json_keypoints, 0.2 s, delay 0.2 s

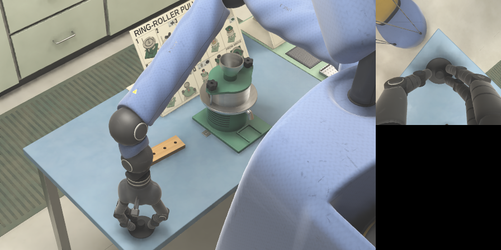R 513 128 35, 0 0 -100, 70 72 0, 31, tips 0 -27 177, 15 26 178, -15 26 178. Base. Camera -312 582 1360, 57 -41 -71, -58 -82 1
{"arm": {"points": [513.3, 128.7, 154.7, 495.5, 110.2, 34.8, 530.6, 146.5, 34.6], "thumb": [0.0, -27.2, 176.7], "index": [15.2, 26.0, 178.0], "middle": [-15.2, 25.6, 178.3]}, "base": [0.0, 0.0, 0.000]}

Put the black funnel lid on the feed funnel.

{"arm": {"points": [512.8, 129.1, 153.9, 498.6, 114.3, 34.0, 526.6, 143.2, 33.9], "thumb": [0.0, -22.2, 176.7], "index": [15.2, 21.0, 178.0], "middle": [-15.2, 19.6, 178.3]}}
